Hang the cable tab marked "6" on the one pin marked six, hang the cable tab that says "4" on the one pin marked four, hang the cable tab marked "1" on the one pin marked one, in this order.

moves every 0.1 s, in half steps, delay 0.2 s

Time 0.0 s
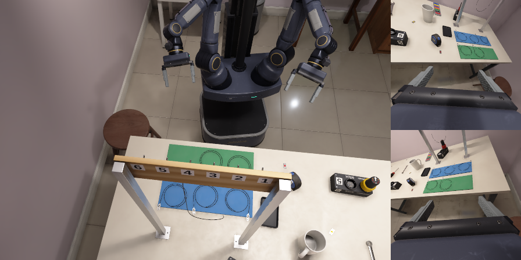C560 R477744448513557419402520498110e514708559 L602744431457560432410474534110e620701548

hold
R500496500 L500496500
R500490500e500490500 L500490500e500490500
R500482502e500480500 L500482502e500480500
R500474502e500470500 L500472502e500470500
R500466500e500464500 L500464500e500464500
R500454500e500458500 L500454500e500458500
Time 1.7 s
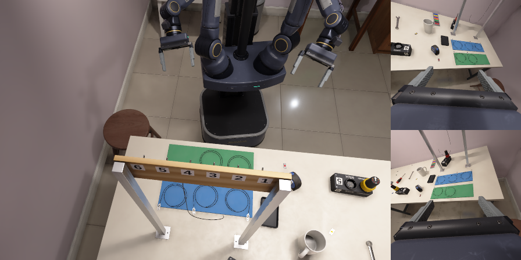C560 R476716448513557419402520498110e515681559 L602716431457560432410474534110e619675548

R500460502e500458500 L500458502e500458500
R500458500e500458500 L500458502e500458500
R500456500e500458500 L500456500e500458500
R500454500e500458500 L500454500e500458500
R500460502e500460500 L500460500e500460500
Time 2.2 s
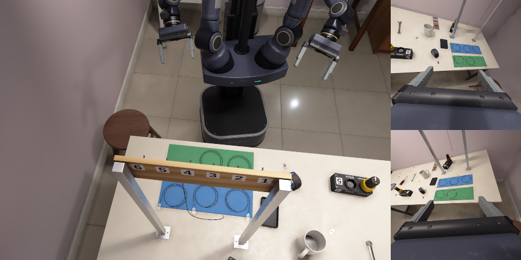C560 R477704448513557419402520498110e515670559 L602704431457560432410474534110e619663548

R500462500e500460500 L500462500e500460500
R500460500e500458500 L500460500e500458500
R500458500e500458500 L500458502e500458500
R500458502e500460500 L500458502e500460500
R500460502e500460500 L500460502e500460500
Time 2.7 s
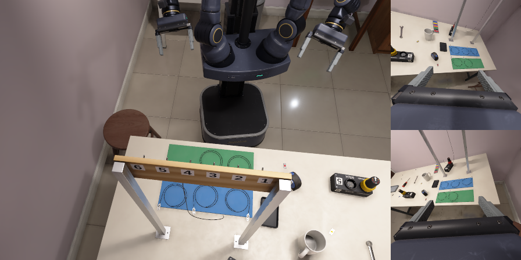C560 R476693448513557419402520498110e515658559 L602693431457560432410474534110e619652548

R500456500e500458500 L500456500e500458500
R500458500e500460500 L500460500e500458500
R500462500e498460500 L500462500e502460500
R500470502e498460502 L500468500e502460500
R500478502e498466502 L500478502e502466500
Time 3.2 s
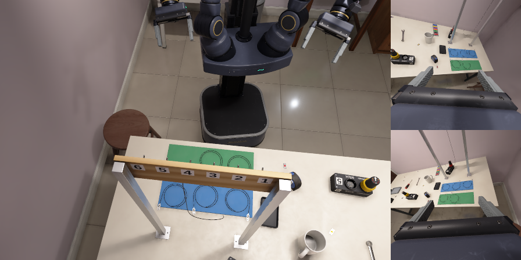C560 R476682448513557419402520498110e515647559 L602682431457560432410474534110e620641548

R500486500e500482500 L500488502e500482500
hold
hold
hold
R500498502
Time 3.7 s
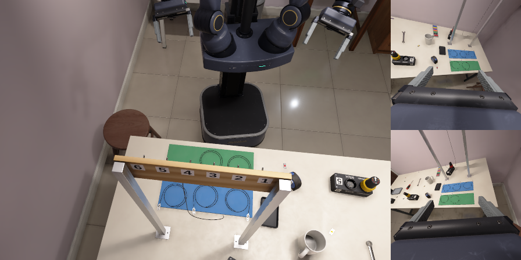C560 R476679448513557419402520498110e514643559 L602680431457560432410474534110e620637548

hold
B502500500
B512498500
B527496500
B542495500
B551494501
B555493501
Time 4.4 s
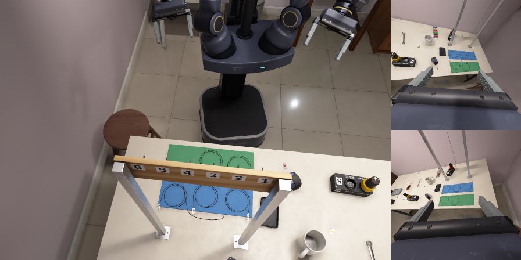C560 R476679442513557419402520498110e514643549 L602679424457559432410474535110e619637537

B553493500
B549494500
B538495500
B524497500
hold
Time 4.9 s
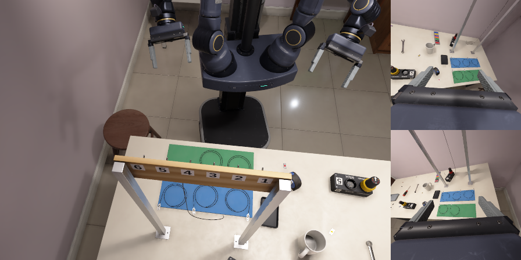C560 R475679412513557419402520498110e513643522 L601680395457560432410474534110e618637511

hold
hold
hold
hold
hold
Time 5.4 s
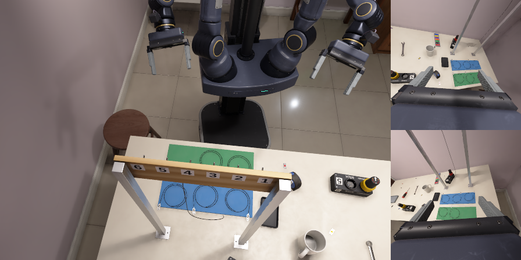C560 R475679409513557419402520498110e513643520 L601679392457559432410474534110e618637509

hold
R494500494498502500473
R483500485498506502463
R470500469496510504500
R460498456494514508460
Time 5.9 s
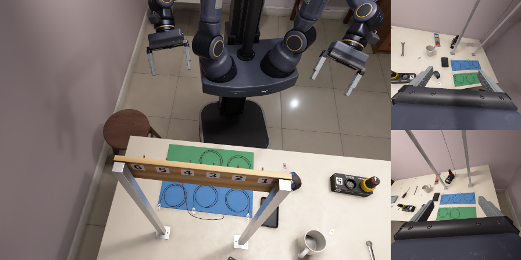C560 R475679408513557419402520498110e512643519 L601679391457560432410474534110e618637509

R449498438493518510460
R440496427489520513463
R440494417485520515500
R445488411481520517482
R458484412479518517500
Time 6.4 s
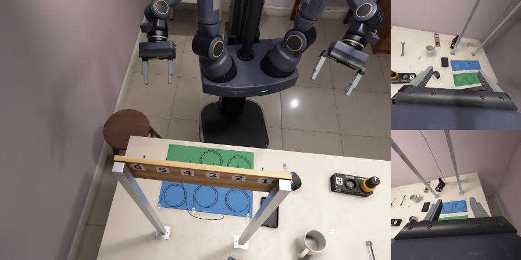C560 R461679392495551414401511512053e503638507 L601679391457560432410474534110e618637509

R467478410477518517491
R482472411473514517500
R496466412471510517495
R510462413469508518500
R522458419467504518500
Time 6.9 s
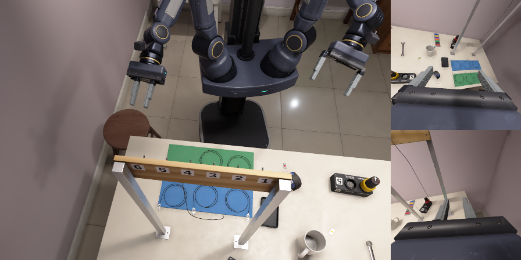C560 R451674367475530408403500526028e488637492 L601679391457560432410474534110e618637509

R540456422465500516500
R551454431465498512500
R559454439464496510500
R567456447462494510500
R572460456464492508500
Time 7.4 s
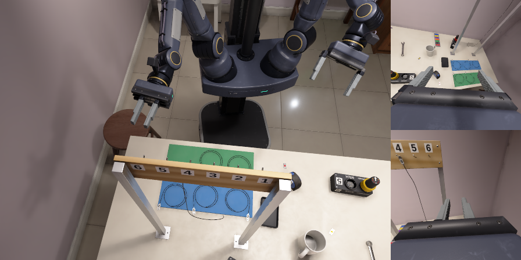C560 R460663346471498404404495529028e477640475 L601679391457560432410474534110e618637509

R576460464464490506500
R581462472464488506500
R583466480464488504500
R579468484468488502500e491524438
R573470484472488501500e495526442
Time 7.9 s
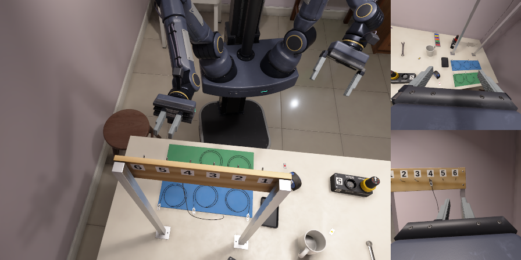C560 R480653335481465408402497522028e474645457 L601679391457560432410474534110e618637509

R559474479476488501500
R545476472480490501500
R523482471
R513486471494498500500
R503490478
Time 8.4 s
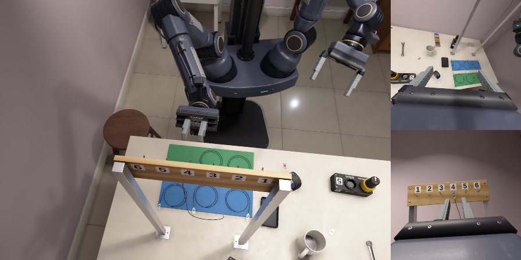C560 R495646328489445417401500513028e474651444 L601679391457560432410474534110e618637509

R499494486
R500496496
R500498500
hold
hold
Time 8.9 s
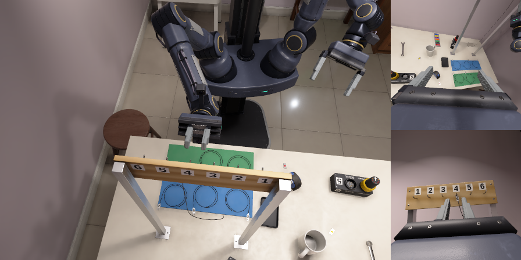C560 R496645323490444418401500512028e474653440 L601679391457560432410474534110e618637509

hold
hold
hold
R500496506
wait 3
R500494494500500502494
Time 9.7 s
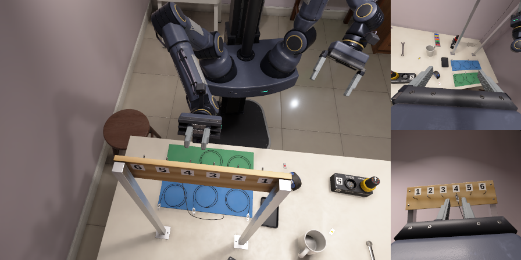C560 R496645323490444418401500512028e474653441 L601679391457560432410474534110e618637509

R497488484500500508500
R495482470501498514500
R492478458501498518500
R492480456503500516500
R494484462503500514500
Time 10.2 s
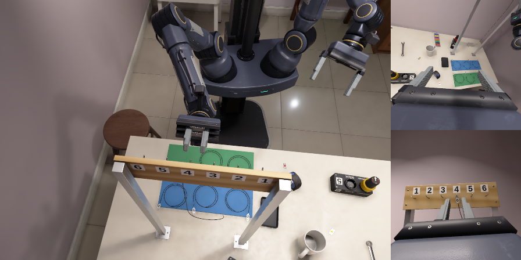C560 R495642318494444417401493512022e474655437 L601679391457560432410474534110e618637509

R499490470
R499494478
R499498486
R500496492
hold
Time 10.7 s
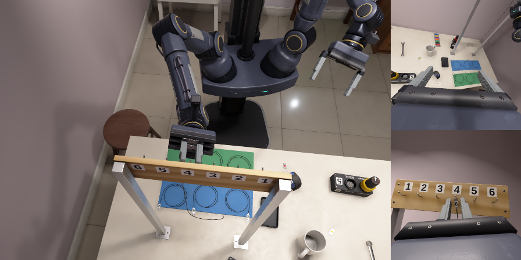C560 R494639308499445417402485512022e475658432 L601679391457560432410474534110e618637509

hold
hold
R500498504500500500478
hold
hold
hold
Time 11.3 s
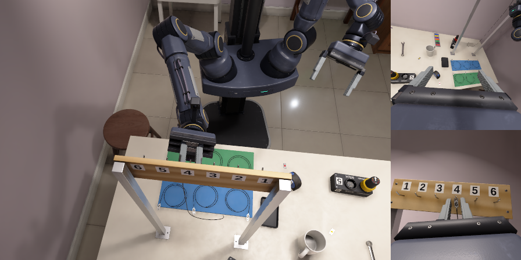C560 R494639308499445417402485511022e475659432 L601679391457560432410474534110e618637509

hold
hold
hold
hold
hold
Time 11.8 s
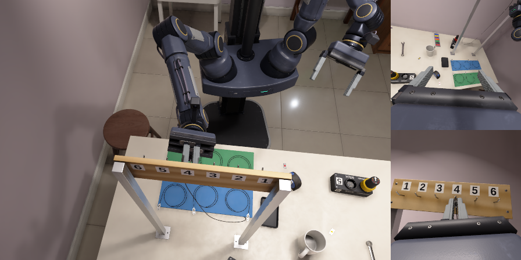C560 R494639308499445416402485511009e475659432 L601679391457560432410474534110e618637509

hold
hold
hold
hold
hold
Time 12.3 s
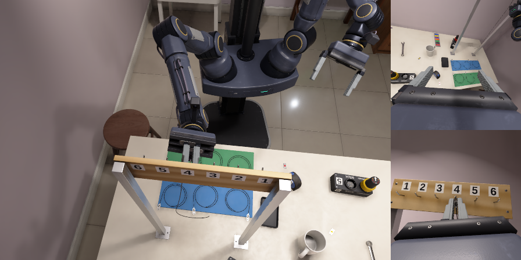C560 R494639308499445416402485511009e475659432 L601679391457560432410474534110e618637509

hold
hold
hold
hold
hold
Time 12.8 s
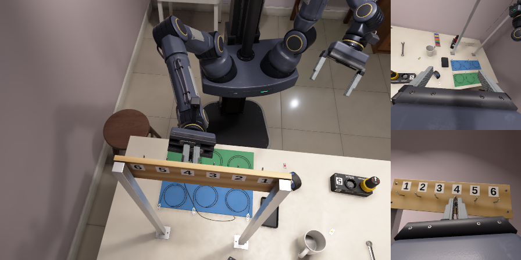C560 R494639308499445417402485511009e475659432 L601679391457560432410474534110e618637509

hold
R500498504504500496500
R500496504510502492500
R500496506517502483500
R500494510523502479500
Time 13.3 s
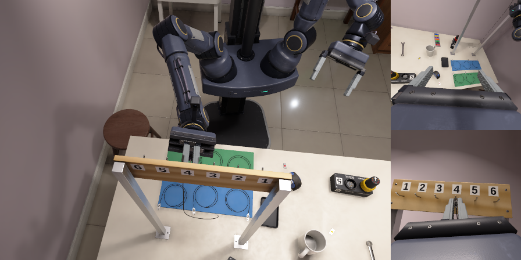C560 R494639308497448415401487511009e475657433 L601679391457560432410474534110e618637509

R503494512523502481500
R503494512523500485500
R503492512522500491500
R501492514518500495500
R501490516516500497500
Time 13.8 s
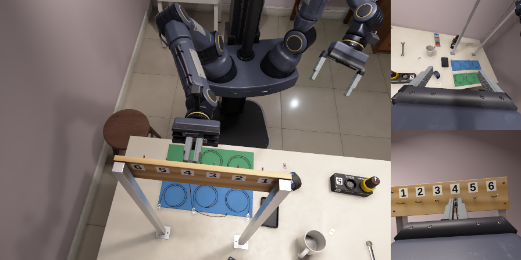C560 R494638310489468406401500511009e478651440 L601679391457560432410474534110e618637509

R501490518518500497500
R493486522518502499500
R481486525516502499500
R455490522510500500500
R431494515
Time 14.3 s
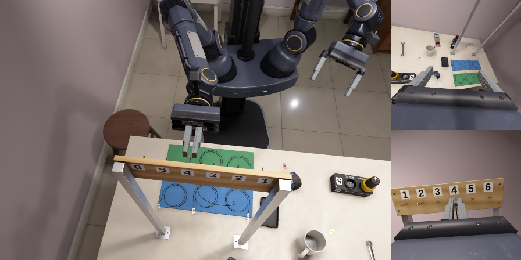C560 R492636314488484402401500512009e481645448 L601679391457560432410474534110e618637509

R416498510502500500500
R416500510
R432500509
R458498506
R478498505
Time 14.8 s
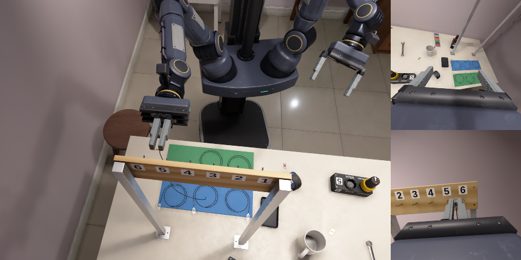C560 R473635317488486402401500512009e476645453 L601679391457560432410474534110e618637509

hold
R500498502
hold
hold
hold
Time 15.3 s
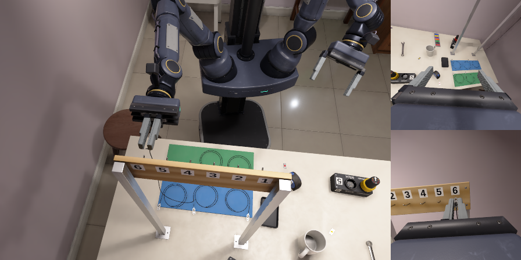C560 R469635317488486402401500512009e474646454 L601679391457560432410474534110e618637509

hold
hold
hold
hold
hold
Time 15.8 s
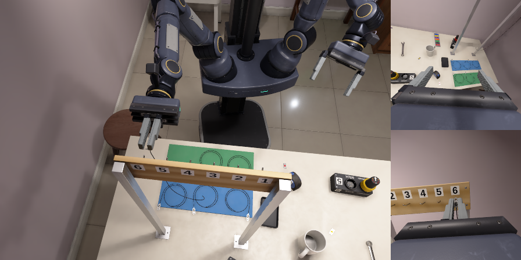C560 R469635317488486402401500512009e474646454 L601679391457560432410474534110e618637509

hold
hold
hold
hold
hold
